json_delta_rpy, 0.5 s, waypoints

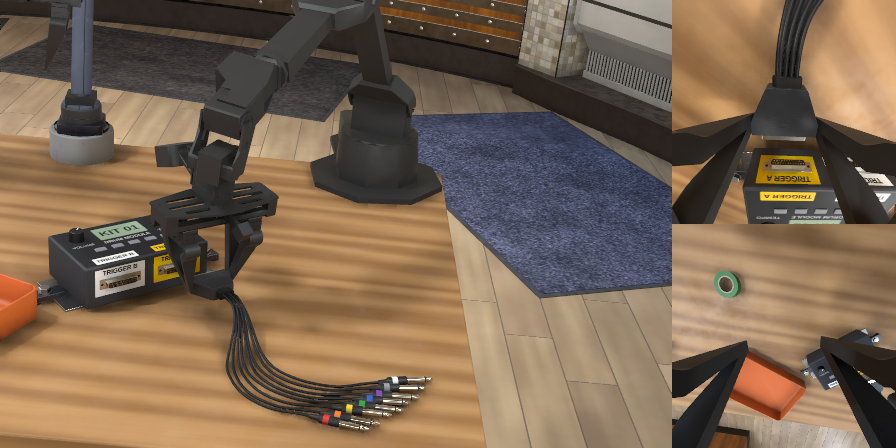R 293 -42 1037, -3 -6 -100, -3 100 -6, 66. L 494 201 842, -6 -7 -100, 53 -85 3, 52. Camera 1562 187 1398, -90 14 -41, 11 99 9

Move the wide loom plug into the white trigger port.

{"right": {"position": {"x": 0.0, "y": 0.1, "z": 0.1}}, "left": {"position": {"x": 15.4, "y": -52.8, "z": -3.9}, "rotation": {"roll": 0.4, "pitch": 1.2, "yaw": 0.4}, "grip": 0.63}}
